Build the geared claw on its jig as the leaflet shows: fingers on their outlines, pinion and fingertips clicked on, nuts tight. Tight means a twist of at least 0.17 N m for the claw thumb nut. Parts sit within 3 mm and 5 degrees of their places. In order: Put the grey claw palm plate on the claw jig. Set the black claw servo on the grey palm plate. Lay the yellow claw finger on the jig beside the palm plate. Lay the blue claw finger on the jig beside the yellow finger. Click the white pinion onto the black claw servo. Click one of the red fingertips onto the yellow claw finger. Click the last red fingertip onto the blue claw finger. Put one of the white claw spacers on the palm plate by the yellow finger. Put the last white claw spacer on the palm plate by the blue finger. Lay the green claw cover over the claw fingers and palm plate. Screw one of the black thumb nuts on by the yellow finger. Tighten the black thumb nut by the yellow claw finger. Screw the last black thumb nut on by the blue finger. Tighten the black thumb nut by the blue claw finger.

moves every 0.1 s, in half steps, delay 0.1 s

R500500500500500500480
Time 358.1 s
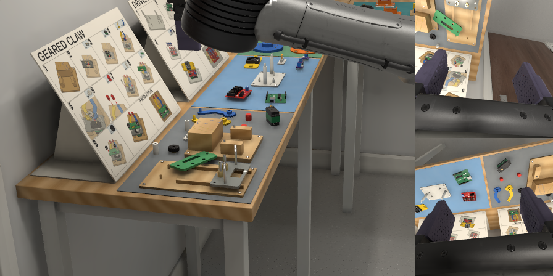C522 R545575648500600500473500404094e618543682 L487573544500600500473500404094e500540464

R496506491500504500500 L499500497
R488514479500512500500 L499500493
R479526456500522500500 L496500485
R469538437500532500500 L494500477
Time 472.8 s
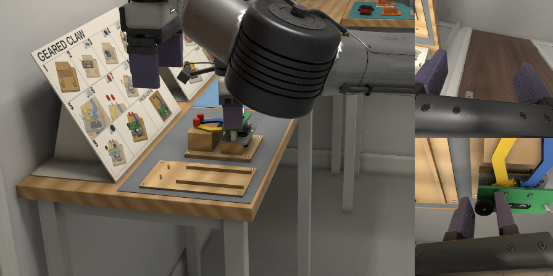C522 R502630589500600500504500600031e549563653 L474573496500600500473500404094e512548427

R500500500500384500500
R500500500500382500500
R500500500500382500500e500500500
R499500502500384500500
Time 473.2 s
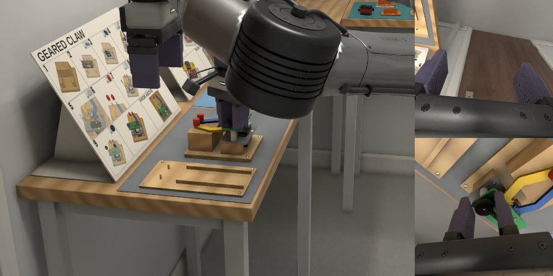C522 R502630589500600501423500563031e549563652 L474573496500600500473500404094e512548427

R499500502501384498500
R500500500501384498500e500498500
R501500498501384498500
R500500500500384500500
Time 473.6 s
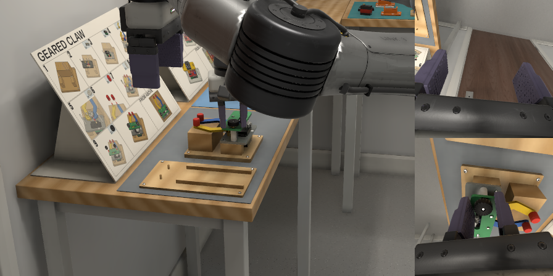C522 R502630589500600501401500487031e549563652 L474573496500600500473500404094e512548427

R500500500498384499500
R500500500498384499500e500498500
R500500500501384498500
R500500500502382501500
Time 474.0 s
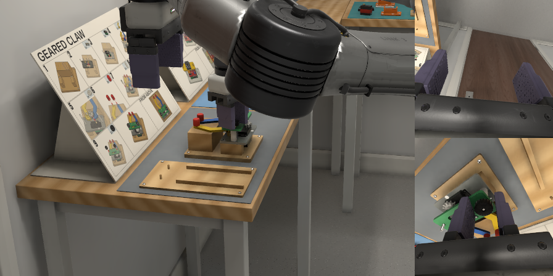C522 R502630589500600500434500425031e549563653 L474573496500600500473500404094e512548427

R500500500500384500500
R502500501500384500500
R499500502501388498469e497498496
R500500500501412498500
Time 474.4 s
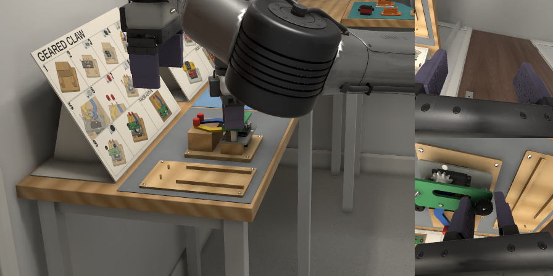C522 R502630589500600500520500402031e549564653 L474573496500600500473500404094e512548426

R498498499500440500500
R500500500500470500500
hold
hold
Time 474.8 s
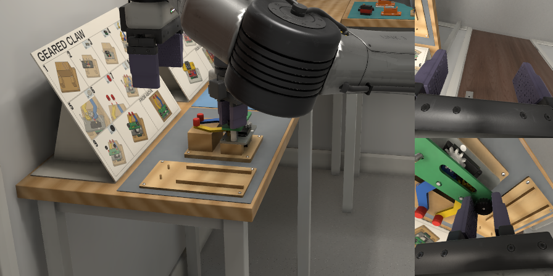C522 R502630589500600500563500422023e549563653 L474573495500600500473500404094e512548426

R500500500500500500500
hold
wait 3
R500500500500518500500
R500500500500540500500
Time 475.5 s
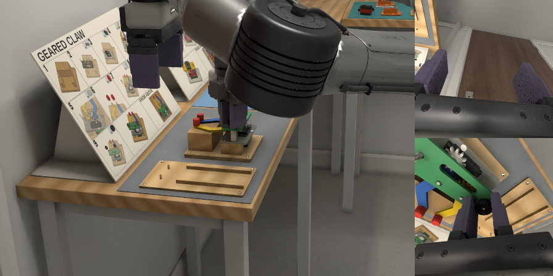C522 R502630589500600500562500422022e549563653 L474573496500600500473500404094e512548426

R500500500500572500500
R500500500500598500500e500498500
R500500500500612500500
R500500500500616500500
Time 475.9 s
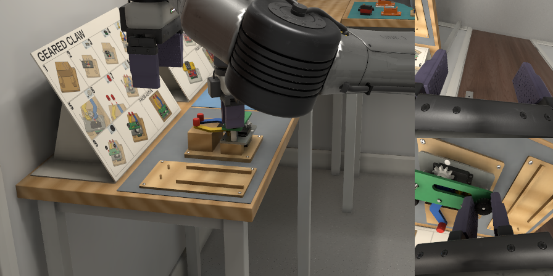C522 R502630589500600501522500402022e549563653 L474573495500600500473500404094e512548426

R500500500499618502500e502498501
R500500500501616503500
R500500500502616501500
R500500500500616500500e500494500
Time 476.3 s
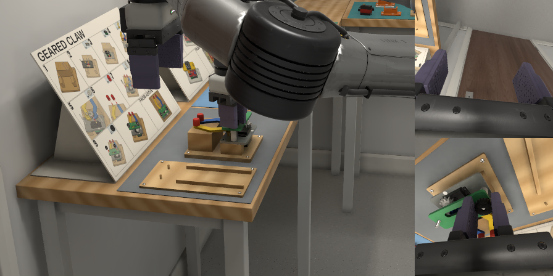C522 R502630589500600501436501424022e549563653 L474573496500600500473500404094e512548427

R500500500500616500500
R500500500499616502500
R500500500502618501500
R500500500502618501500
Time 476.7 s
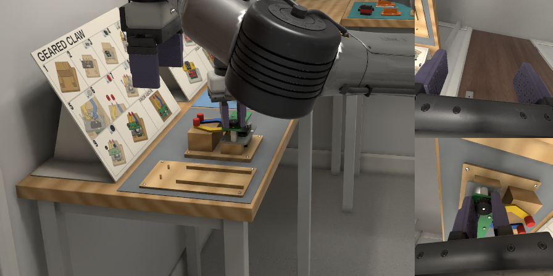C522 R502630589500600500400500495022e549563653 L474573496500600500473500404094e512548427

R500500500500616500500e500498500
R500500500499616502500
R500500500501616503500
R500500500502616501500e497498496
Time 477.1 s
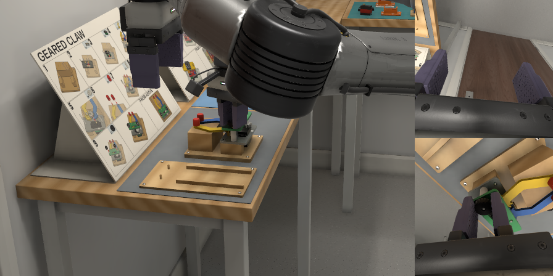C522 R502630589501600500422501562022e549563653 L474573496500600500473500404094e512548427

R500500500500616500500
R499500502500616500500
R499500502502618501500e500498500
R499500502502618501500
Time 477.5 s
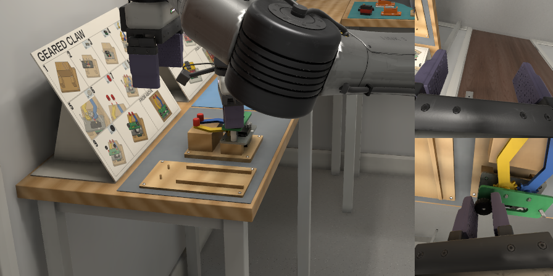C522 R502630589501600500502500600022e549563653 L474573495500600500473500404094e512548427

R498500499502616501500e497496496
R498500499502616501500
R499500502502616501500e497496496
R499500502500618500500
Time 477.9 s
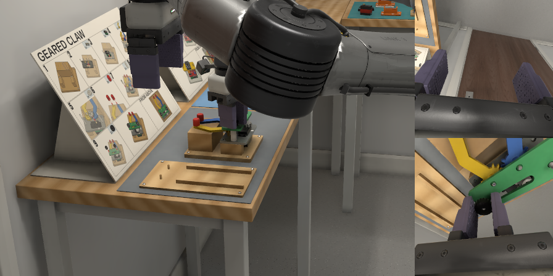C522 R502630589500600500575500566022e549563653 L474573496500600500473500404094e512548427

R499500502500616500500
R500500500500612500510e499494497
R500500500500588500509
R500500500500556500500
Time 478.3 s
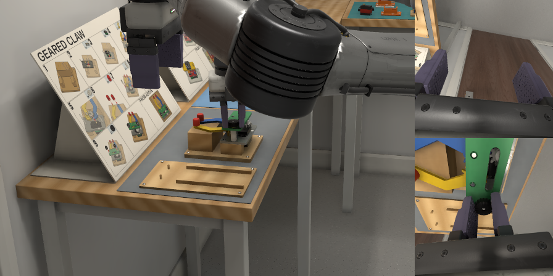C522 R502630589500600500600500493022e549562653 L474573495500600500473500404094e512548427

R500500500500512500500
R500500500500474500500
R500500500500432500500
R500500500500400500500
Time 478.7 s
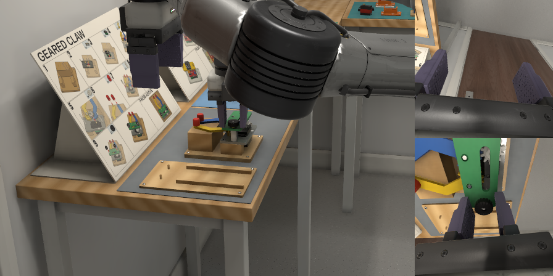C522 R502630589500600500600500491031e549562652 L474573496500600500473500404094e512548427

R500500500500386500500
R500500500500384500500e497496496
R500500500500384500500
R500500500500382500500
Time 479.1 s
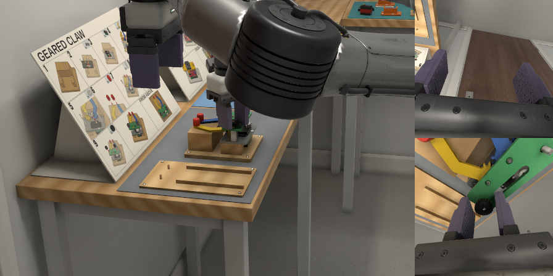C522 R502630589500600500576500565031e549562653 L474573496500600500473500404094e512548427

R500500500500384500500
R500500500500384500500
R500500500500384500500e500498500
R500500500501384498500
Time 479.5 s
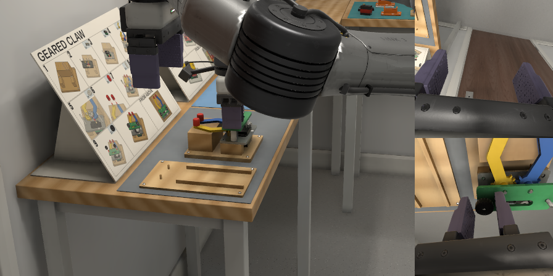C522 R502630589500600500504500600031e549563653 L474573496500600500473500404094e512548427

R500498500500384500500
R500500500500384500500
R502500501500384500500e500500500
R500500500501382498500
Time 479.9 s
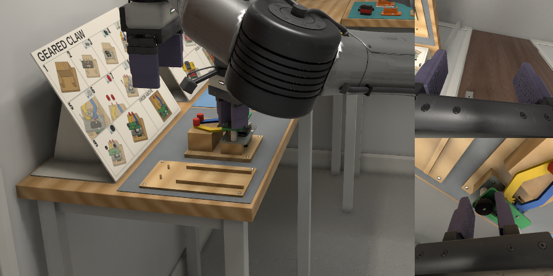C522 R502630589500600500430500571031e549563653 L474573496500600500473500404094e512548427

R500500500500382500500
R500502500500384500500
R500500500500384500500e500496500
R500500500501384498500
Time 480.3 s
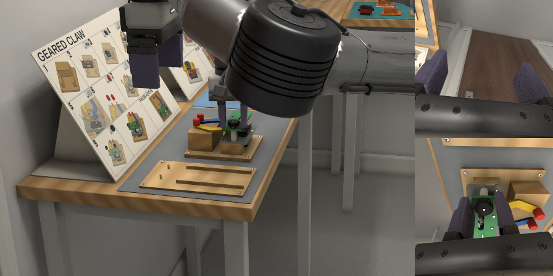C522 R502630589500600501400500497031e549563653 L474573496500600500473500404094e512548426

R497500501500384500500
R500500500500384500500
R502500501500384500500
R500500500501384498500e497498496
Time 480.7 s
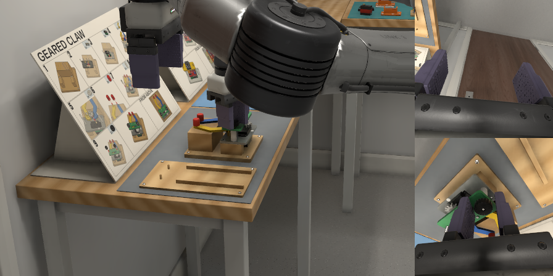C522 R502630589500600501434500425031e549563653 L474573496500600500473500404094e512548426

R500500500501384498500
R498500499500382500500
R500500500500384500500
R500500500500388500469e502494501
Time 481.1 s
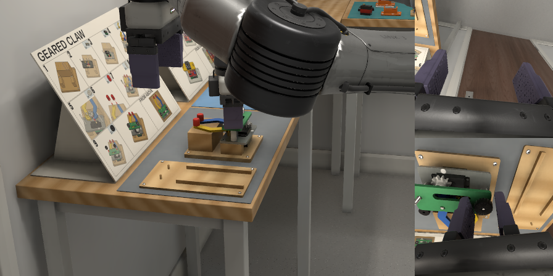C522 R502630589500600501500501400031e549563653 L474573495500600500473500404094e512548426

R500500500501412498500
R500500500501440498500
R500498500500470500500
hold
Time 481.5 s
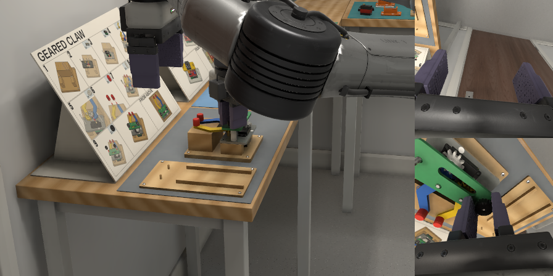C522 R502630589500600501562500421023e549563652 L474573495500600500473500404094e512548427

hold
R500500500500518500500
R500500500500540500500
R500500500500572500500
